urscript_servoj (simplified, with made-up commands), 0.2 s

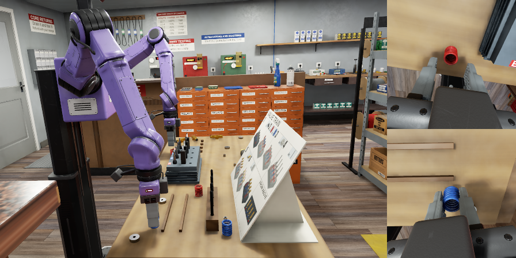R joints 143 45 -32 105 -19 -25 -27, 333 -548 53, 1 0 -100, 7 -100 0, 26. L joints 127 2 34 120 104 35 -110, 361 63 87, 0 0 -100, -10 -99 0, 46. Torso joints 827. Base. Camera 439 -1238 474, 2 97 -25, 100 -3 -5
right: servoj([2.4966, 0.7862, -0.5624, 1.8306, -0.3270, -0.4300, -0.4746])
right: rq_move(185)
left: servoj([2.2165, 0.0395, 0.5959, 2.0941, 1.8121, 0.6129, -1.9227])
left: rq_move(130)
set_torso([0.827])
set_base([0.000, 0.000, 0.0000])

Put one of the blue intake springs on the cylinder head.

right: servoj([2.5741, 0.6112, -0.5511, 2.0061, -0.2713, -0.4142, -0.3758])
right: rq_move(254)
left: servoj([2.2165, 0.0408, 0.5948, 2.0945, 1.8117, 0.6118, -1.9233])
set_base([0.000, 0.000, 0.0002])
